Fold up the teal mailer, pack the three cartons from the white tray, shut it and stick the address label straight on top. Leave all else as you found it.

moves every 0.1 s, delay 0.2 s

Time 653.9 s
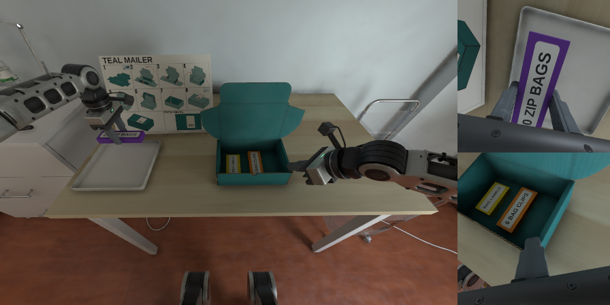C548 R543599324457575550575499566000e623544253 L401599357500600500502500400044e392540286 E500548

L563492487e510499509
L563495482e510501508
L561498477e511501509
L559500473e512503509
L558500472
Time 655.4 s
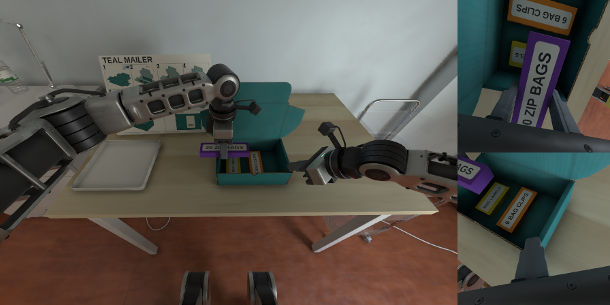C548 R543599324457575550575499566000e623544253 L497595336499600499502499400044e432543305 E500548

L522530503
L507534502
L499528501
L499517501
L499507501
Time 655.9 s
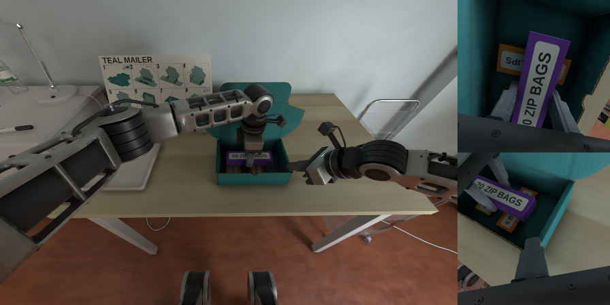C548 R543599324457575550575499566000e623544253 L513608337500600499502499400044e450549303 E500548

L500502501
hold
hold
L500501500500500500514
hold
hold
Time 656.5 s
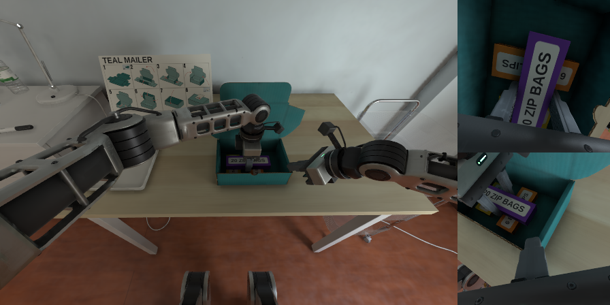C548 R543599324457575550575499566000e623544253 L513612337500600500502500400044e450551303 E500548

hold
L500497501
L500479501
L500459501e495478506
L499449501500500499500e493473507
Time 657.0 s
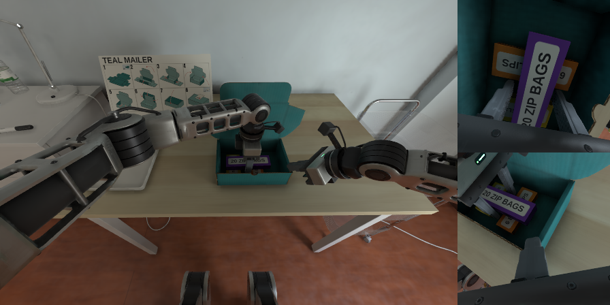C548 R543599324457575550575499566000e623544253 L513611337500600500502500400058e450551303 E500548

L498446501499500497500e491474506
L495441501499500494500
L492437501500500492500
L490436500500500491500
L490437502500500490500
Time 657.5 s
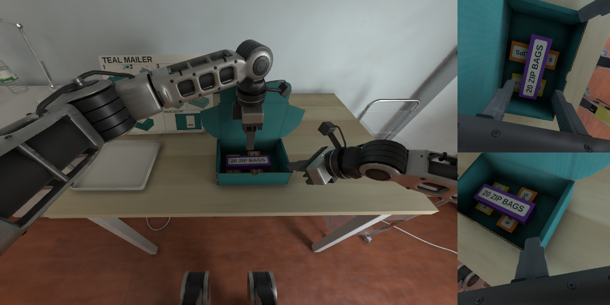C548 R543599324457575550575499566000e623544253 L511580337507600500502500400058e445538306 E500548

L491440511500500490500
L493447522499500491500
L496468534499500494500e510476499
L500488543499500496500
L502504541
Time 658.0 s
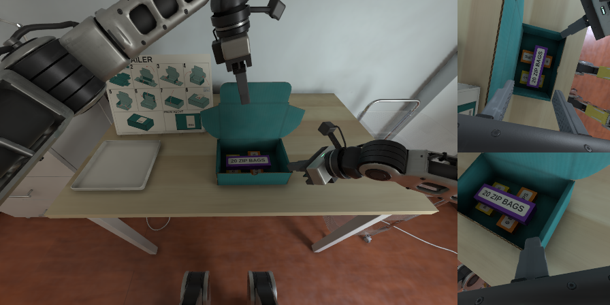C548 R543599324457575550575499566000e623544253 L507548344525597500502499400058e438525306 E500548

L506521525500500499500
L508528510
L505519503
hold
hold
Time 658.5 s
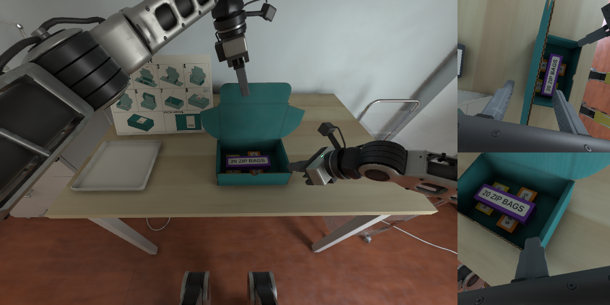C548 R543599324457575550575499566000e623544253 L509555357527596499501498400058e448523306 E500548

hold
hold
L500502501
hold
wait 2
L500501501500500500460
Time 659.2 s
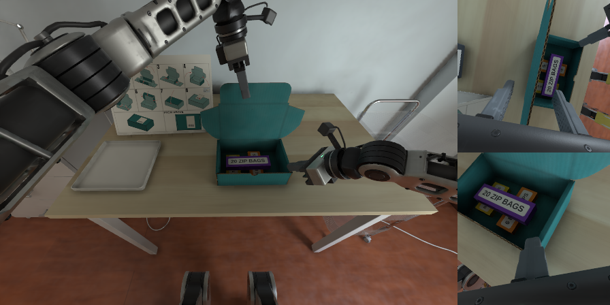C548 R543599324457575550575499566000e623544253 L509555357527596499502499400058e448524306 E500548

L500501501500500500460
L501501501500500500460
L501501501500500500478
hold
hold
L500501500503500500500
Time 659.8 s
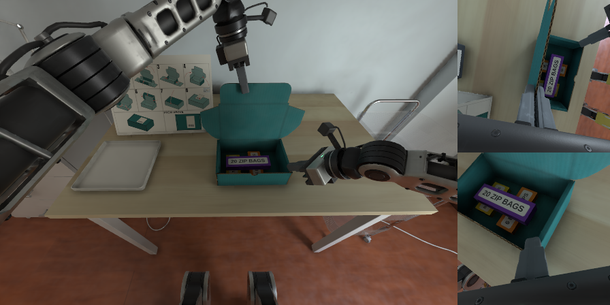C548 R543599324457575550575499566000e623544253 L509555357527596500502499400002e448524306 E500548

L500501497512500500500
L500502495519500501500
L499502493523501501500
L499504492527501501500
L499505492532500501500
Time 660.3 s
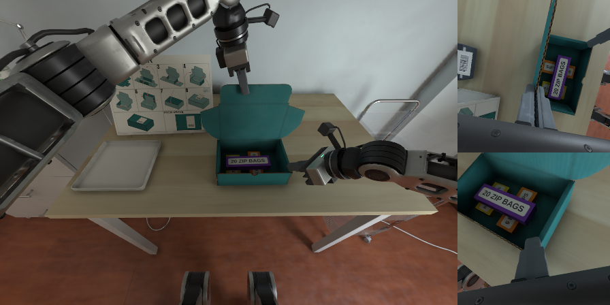C548 R543599324457575550575499566000e623544253 L509556356527595515502515401002e439526306 E500548

L499507492534500501500
L499508493534500501500
L499510494533501501500e485511496
L499511495533501501500
L499512497533501501500
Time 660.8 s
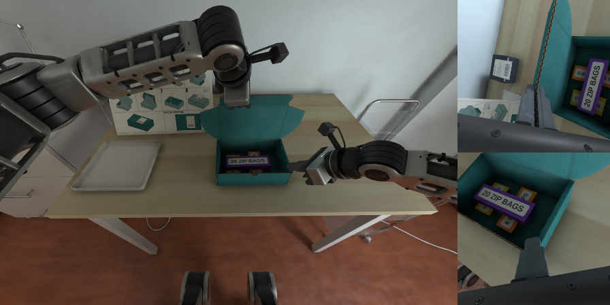C548 R543599324457575550575499566000e623544253 L509558350526571566501568426002e424532304 E500548

L499512499533501501500
L499513500532500501500
L499513501532500501500e507524497
L499513502532500501500e510522497
L499512502528500501500e511519497
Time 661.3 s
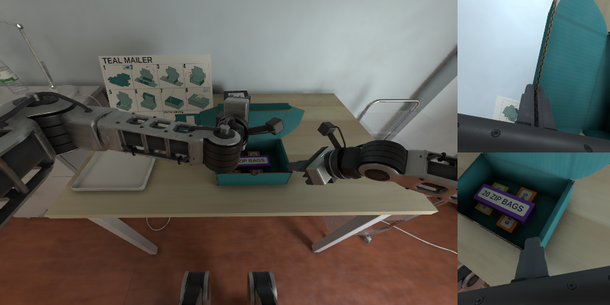C548 R543599324457575550575499566000e623544253 L509563347526518595500598482002e423544303 E500548

L499508501516500501500
L499502502501500500500
L499496503484499500500
R501504500 L499492504472499500500e489481503
R501491500 L499491504469499500500e490476504
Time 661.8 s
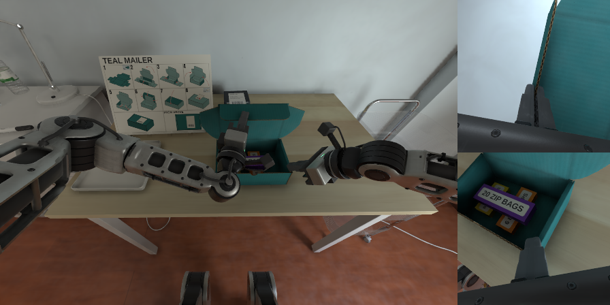C548 R543599325457575550575499566000e623544253 L509567347526482595500598519002e427551302 E500548

R501481499 L499491504469500500500e492476503
R500484500 L499491503469500500500e494474503
L499493503473500500500e496479502
L500496502485500500500
L500500500
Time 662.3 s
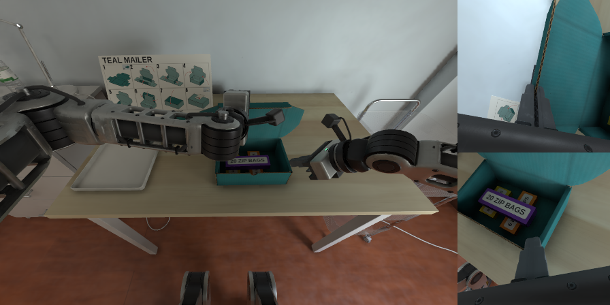C548 R544593324458576549576500565000e623542253 L509561348526536589500593462002e422538303 E500548

hold
hold
R508484510498491497540 L500501500499500500540
R515468519497482494540 L500501500499500500540
R518458523496477494540 L494494492496500500534
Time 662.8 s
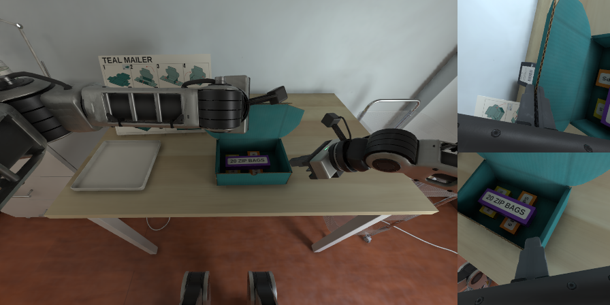C548 R544593324458576549576500565000e623542253 L509560348527547584501587451002e422536303 E500548

R519456524495476494510 L486484479491500500500
R518457526496475494500 L474483478484501498500
R515461527496475494500 L462491486477503497500
R509471532497474494500 L457497494474504496500
R501483538499474494500e465491551 L459499497474504495500
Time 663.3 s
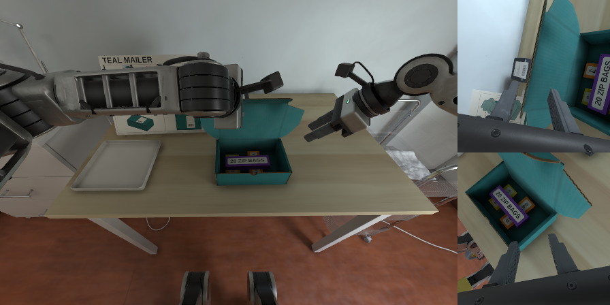C548 R553572336452584525544499590044e620538264 L502555342528558576502579439044e416532302 E500548

R493499539499477494500e460491548 L467504506474504495500
R488511536500480494500 L476510517474503495500
R490513524500487496500 L483514526473502496500
R496508510500495498500 L488516529473503497500
L493521527476503497500
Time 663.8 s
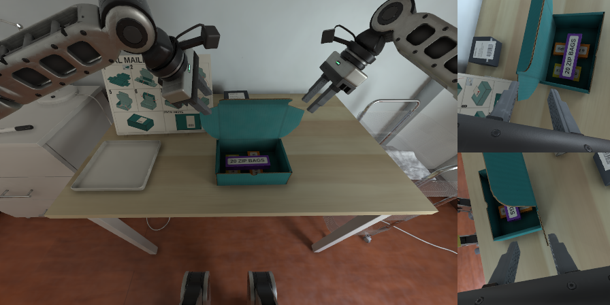C548 R553565355455589500500500600044e601535289 L483556343538584539502541409044e400532293 E500548

L497527525479502497500
R496509501 L502529517486501498500
R492518501 L508526506
R492516500 L507518501
R496507499
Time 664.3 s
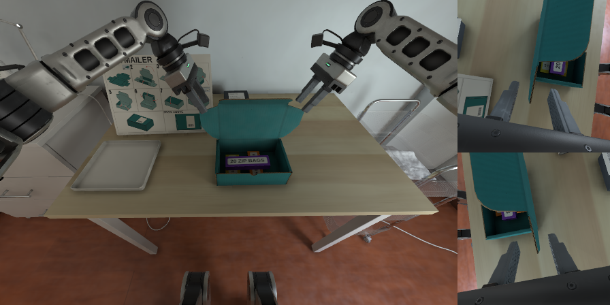C548 R551569358456590498495500600044e597535292 L480568356544590499498500400044e413536300 E500548

hold
hold
hold
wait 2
L500499500
hold
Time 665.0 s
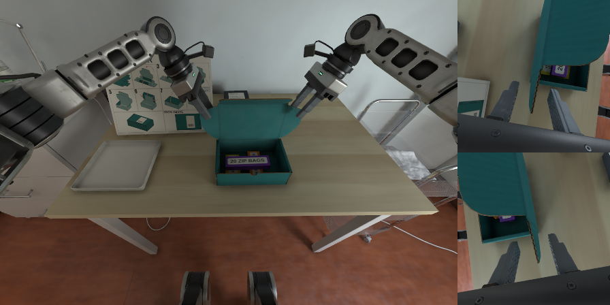C548 R549573358457590498495500600044e597537292 L482573356544590500498500400044e415538301 E500548

hold
hold
R500500501501500500460 L500500499500499501460
R500500500501502500460 L500500498499497501460
R499500496500513501471 L500500495500487500473e487497495
R499500493500525501500 L501501493501475500500e479498491
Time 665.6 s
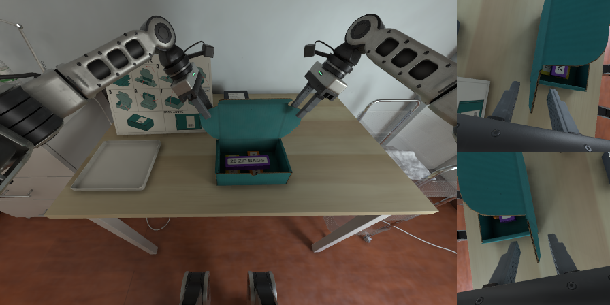C548 R549573358457590498495500600029e597537292 L482573356544590500499501400027e414538301 E500548

R498500492501530501500 L502501491501470499500e481502491
R498500492501530501500 L503501491500470499500e485501492
R497501492500530501500 L504501492500469499500
R496501492500531501500 L505501492500469499500
R495501492501531501500 L505501493501469499500
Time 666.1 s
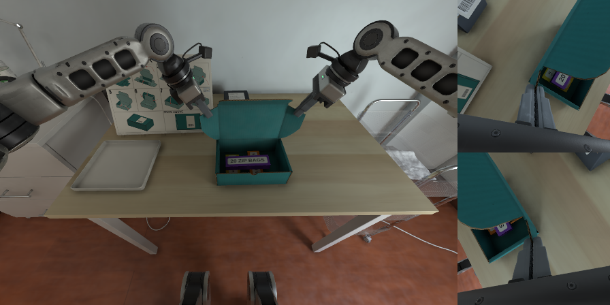C548 R548573354459590518536498593002e606538283 L482573353540590519540502408002e406537297 E500548

R494501493501531501500 L506501493501470499500
R494501493501530501500e501497499 L507501493501470499500
R494501493501530502500e499496502 L507502493501469499500
R493501494501530503500 L508502494502469498500
R493502495502530503500 L508502495502470498500
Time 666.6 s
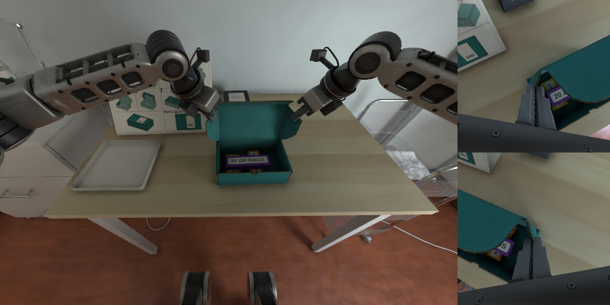C548 R546573350475588541582496558002e611538279 L485573349523588541584503446002e407536297 E500548

R493502495503530503500 L508502495503470497500
R493504492506528503500 L507504493506472497500
R496509485515518503500 L505509486515482498500
R499514478524507502500 L502514478524493499500e503511499
R501517476526501501500 L501518476526499500500e501514498
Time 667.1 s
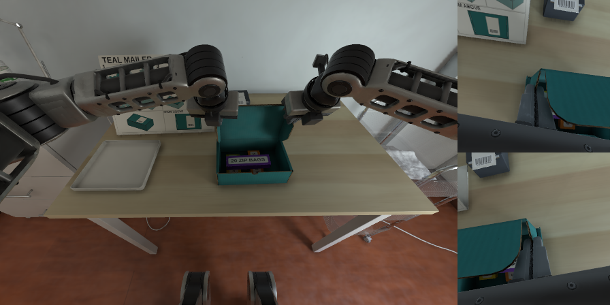C548 R542574347498583555600499505002e606539283 L489573345499584555600501500002e419537302 E500548

R501518478525500501500 L500519478525500501500e506517499
R501520482525499500500 L499521481525501502500
R502521485524497498500 L499522483525503503500
R501517487519496497500 L499518486519503503500
R500508493510498498500 L499510493509502502500
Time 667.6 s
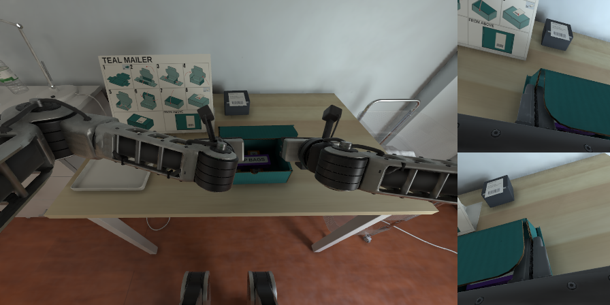C548 R542582335499547588600502500002e613551271 L490582334496548588600499505002e423546302 E500548

hold
R500499501 L500501500
hold
L500501500500500500540
L500501500500500500540
